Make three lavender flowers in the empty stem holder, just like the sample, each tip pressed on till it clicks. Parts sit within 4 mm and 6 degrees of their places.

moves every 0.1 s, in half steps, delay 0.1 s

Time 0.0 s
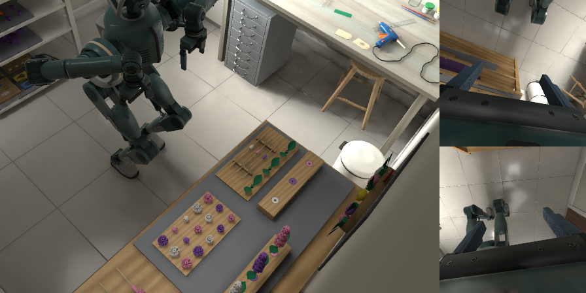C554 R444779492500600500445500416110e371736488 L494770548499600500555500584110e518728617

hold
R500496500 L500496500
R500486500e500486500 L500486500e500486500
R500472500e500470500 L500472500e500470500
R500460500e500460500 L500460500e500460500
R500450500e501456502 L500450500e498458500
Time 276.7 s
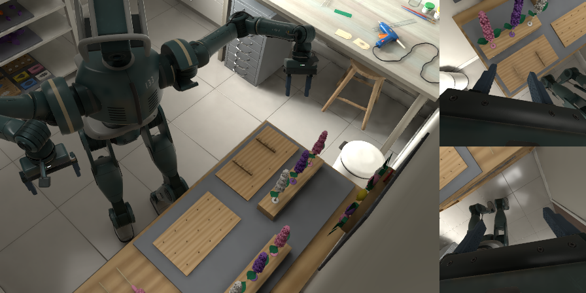C554 R404745391500600500414500448110e336703419 L589761500503585447400500495059e538745576

done
